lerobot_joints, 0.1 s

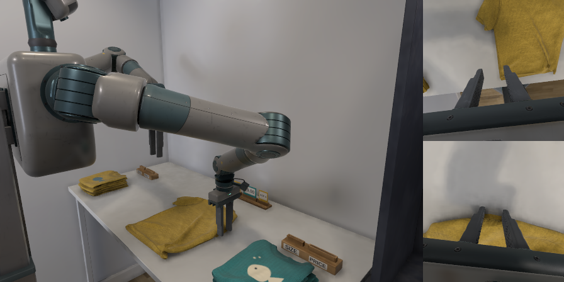R joints 75 35 -112 101 -110 63 -21, 536 -186 21, -1 0 -100, -100 -7 1, 38. L joints 112 32 -121 128 -82 64 -92, 449 141 278, -6 0 -100, 0 -100 0, 44. Torso joints 840. Base. Camera -114 -859 582, 64 73 -22, 75 -66 -2
{"right_j1.pos": 74.5, "right_j2.pos": 34.8, "right_j3.pos": -112.2, "right_j4.pos": 100.9, "right_j5.pos": -109.9, "right_j6.pos": 63.3, "right_j7.pos": -20.8, "right_grip.pos": 30, "left_j1.pos": 112.5, "left_j2.pos": 32.2, "left_j3.pos": -121.3, "left_j4.pos": 128.2, "left_j5.pos": -82.4, "left_j6.pos": 63.9, "left_j7.pos": -91.5, "left_grip.pos": 35, "t1.pos": 840.2, "forward.pos": 0.0, "left.pos": 0.0, "turn_left.pos": 0.0}

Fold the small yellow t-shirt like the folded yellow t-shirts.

{"right_j1.pos": 74.7, "right_j2.pos": 34.4, "right_j3.pos": -112.8, "right_j4.pos": 101.0, "right_j5.pos": -110.3, "right_j6.pos": 62.8, "right_j7.pos": -20.0, "right_grip.pos": 30, "left_j1.pos": 112.4, "left_j2.pos": 32.2, "left_j3.pos": -121.4, "left_j4.pos": 128.2, "left_j5.pos": -82.5, "left_j6.pos": 63.9, "left_j7.pos": -91.5, "left_grip.pos": 35, "t1.pos": 841.0, "forward.pos": 0.0, "left.pos": 0.1, "turn_left.pos": 0.0}
